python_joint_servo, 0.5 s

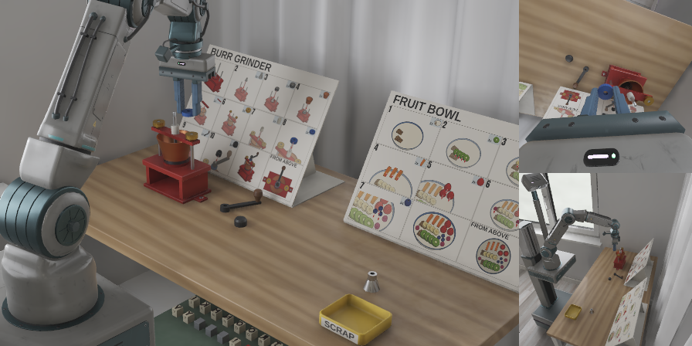R joints -12 31 20 83 -11 67 11, 568 239 232, 1 0 -100, -38 93 0, 27. Torso joints 495. Camera -545 -1069 858, 65 64 -41, 70 -71 1
arm.servo_j([-0.204, 0.541, 0.351, 1.449, -0.195, 1.176, 0.194])
arm.gripper.move(0.027)
torso.move(0.495)

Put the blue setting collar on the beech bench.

arm.servo_j([-0.009, 0.406, 0.310, 1.843, -0.157, 0.911, 0.052])
arm.gripper.move(0.017)
